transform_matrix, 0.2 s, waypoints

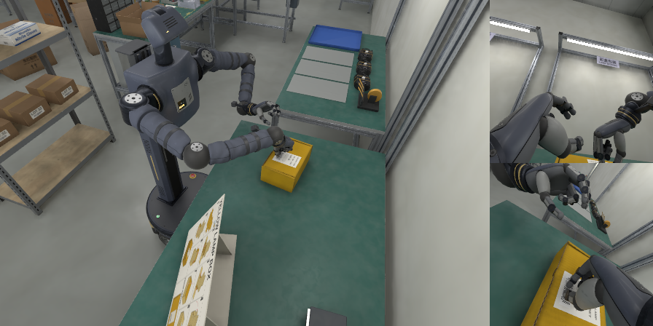R 572 66 909, 0 2 -100, 11 99 2, 0, tips 15 37 124, 16 55 126, 6 44 74, -10 40 66, -22 39 59. L 481 175 1004, 79 -59 -15, -45 -40 -80, 42, tips 15 -19 124, 23 -75 125, 7 -75 125, -10 -41 66, -21 -39 60. Base. Camera 833 -823 1797, -30 62 -72, 89 46 2
right matrix: -0.994 0.113 0.003 0.572 0.113 0.993 0.020 0.066 -0.001 0.020 -1.000 0.909; gripper: 0.000; thumb: 0.015 0.037 0.124; index: 0.016 0.055 0.126; middle: 0.006 0.044 0.074; ring: -0.010 0.040 0.066; little: -0.022 0.039 0.059
left matrix: -0.415 -0.449 0.792 0.481 -0.697 -0.402 -0.593 0.175 0.585 -0.798 -0.146 1.004; gripper: 0.042; thumb: 0.015 -0.019 0.124; index: 0.023 -0.075 0.125; middle: 0.007 -0.075 0.125; ring: -0.010 -0.041 0.066; little: -0.021 -0.039 0.060
base: 0.000 0.000 0.000

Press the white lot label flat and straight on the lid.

right matrix: -0.994 0.111 0.001 0.573 0.111 0.994 0.017 0.066 0.001 0.017 -1.000 0.908; thumb: 0.015 0.038 0.124; index: 0.016 0.056 0.126; ring: -0.009 0.040 0.066; little: -0.021 0.039 0.060
left matrix: -0.414 -0.449 0.791 0.482 -0.697 -0.402 -0.593 0.175 0.585 -0.798 -0.146 1.004; index: 0.023 -0.076 0.125; ring: -0.010 -0.041 0.065; little: -0.021 -0.040 0.060
